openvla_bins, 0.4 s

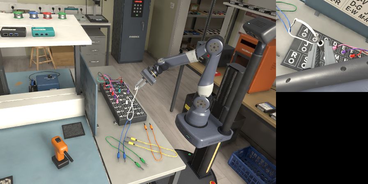R -5 -33 1394, -75 66 2, -65 -75 10, 12. Base. Camera 924, 12 -85 -52

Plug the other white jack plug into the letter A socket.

111 153 109 71 141 132 1 128 128 128
